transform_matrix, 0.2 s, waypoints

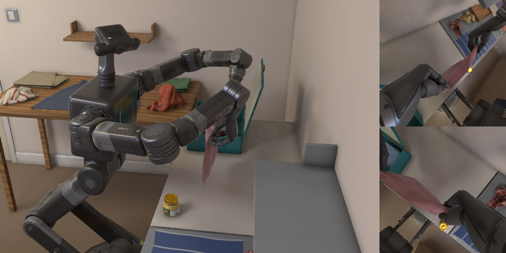R 439 -56 279, -76 13 -63, 65 23 -73, 0, tips 14 46 124, 23 51 126, 4 50 126, -13 47 122, -28 49 110. L 425 159 308, -73 -45 -52, -68 38 62, 0, tips 11 -51 123, 23 -51 126, 4 -56 129, -12 -47 122, -27 -49 109. Base. Camera 644 -1337 951, -20 88 -44, 98 22 0
right matrix: -0.047 0.647 -0.761 0.439 0.965 0.228 0.133 -0.056 0.260 -0.728 -0.634 0.279; gripper: 0.000; thumb: 0.014 0.046 0.124; index: 0.023 0.051 0.126; middle: 0.004 0.050 0.126; ring: -0.013 0.047 0.122; little: -0.028 0.049 0.110
left matrix: 0.084 -0.683 -0.725 0.425 -0.804 0.383 -0.454 0.159 0.588 0.622 -0.517 0.308; gripper: 0.000; thumb: 0.011 -0.051 0.123; index: 0.023 -0.051 0.126; middle: 0.004 -0.056 0.129; ring: -0.012 -0.047 0.122; little: -0.027 -0.049 0.109
base: 0.000 0.000 0.000

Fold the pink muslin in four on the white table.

right matrix: -0.066 0.566 -0.822 0.436 0.967 0.238 0.086 -0.057 0.244 -0.789 -0.563 0.279; thumb: 0.016 0.060 0.119; index: 0.020 0.039 0.121; middle: 0.005 0.045 0.123; little: -0.027 0.049 0.110
left matrix: 0.061 -0.606 -0.793 0.422 -0.816 0.427 -0.390 0.158 0.575 0.671 -0.468 0.307; thumb: 0.016 -0.063 0.119; index: 0.020 -0.040 0.121; middle: 0.005 -0.043 0.123; little: -0.027 -0.050 0.109
